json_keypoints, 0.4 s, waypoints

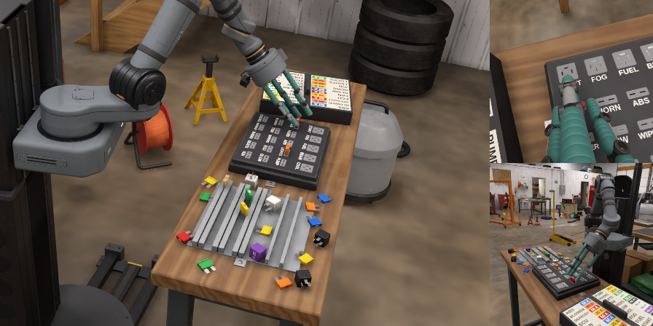R 615 289 70, 67 -11 -74, 22 -92 33, 40. Base. Camera 499 -1274 927, -1 83 -55, 99 8 11
{"arm": {"points": [534.6, 302.0, 158.8, 608.0, 317.0, 60.4, 621.3, 261.6, 80.3]}, "base": [0.0, 0.0, 0.000]}

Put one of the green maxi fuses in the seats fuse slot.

{"arm": {"points": [529.0, 238.4, 200.6, 585.9, 255.8, 91.5, 608.2, 199.3, 113.2]}, "base": [0.0, 0.1, -0.001]}
